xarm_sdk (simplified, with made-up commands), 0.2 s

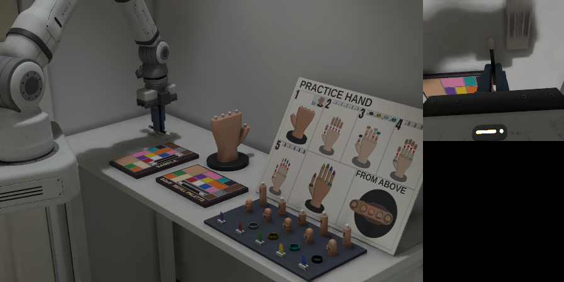R 473 335 56, 0 1 -100, 94 34 0, 7. Base. Camera -34 -1532 737, 31 88 -35, 94 -35 -4
arm.set_servo_cartesian([473.1, 334.9, 56.5, 179.9, -0.3, 110.0])
arm.set_gripper_position(51)
base.move(0.0, 0.0, 0.0)

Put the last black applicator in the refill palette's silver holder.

arm.set_servo_cartesian([461.9, 276.2, 58.1, 180.0, -0.3, 109.5])
arm.set_gripper_position(57)
base.move(0.1, 0.0, 0.0)
